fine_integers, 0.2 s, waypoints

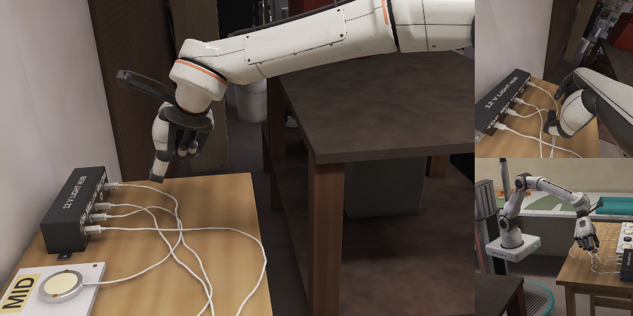R 804 -142 103, 36 11 -93, 28 -96 0, 18, tips 24 39 155, 24 95 156, 9 62 106, -14 57 94, -30 55 85. Camera 430 604 503, 24 -87 -42, -97 -24 -6
80375,-14167,10335,-29941,-4320,-5895,1776,2391,3935,15486,2404,9461,15636,908,6221,10568,-1401,5708,9396,-3007,5535,8464

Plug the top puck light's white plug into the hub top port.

83004,-12329,10321,-29949,-4307,-5901,1314,2391,3835,15386,2404,9461,15536,908,6221,10468,-1407,5721,9334,-3041,5509,8469
